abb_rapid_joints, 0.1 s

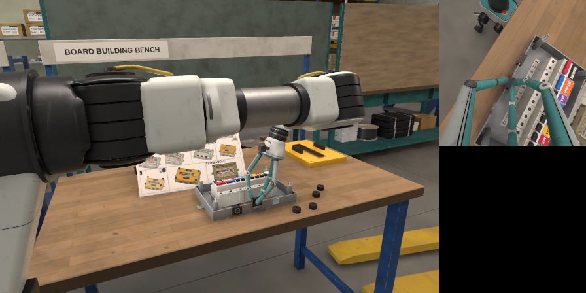R joints 82 89 -101 66 -62 82 149, 391 -602 45, -1 37 -93, 100 3 0, 8, tips 0 -19 200, 5 2 200, -7 2 199. Torso joints 380. Base. Camera -373 -204 497, 89 -33 -30, -35 -93 -3
MoveAbsJ [82.3,88.8,-100.9,65.5,-62.4,82.0,149.1], vmax, fine, tool0;
g_MoveTo 8.0;
Set_thumb [0.0,-18.8,199.7];
Set_index [5.2,2.1,199.5];
Set_middle [-6.6,1.7,199.1];
Set_torso [379.7];
Set_base [0.0,0.0,0.0];

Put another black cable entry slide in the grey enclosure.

MoveAbsJ [81.5,88.5,-101.4,65.2,-61.7,81.0,148.6], vmax, fine, tool0;
g_MoveTo 0.0;
Set_thumb [0.0,-7.1,196.4];
Set_index [1.9,-6.5,196.9];
Set_middle [-2.8,-6.7,196.0];
Set_base [0.1,0.1,0.0];
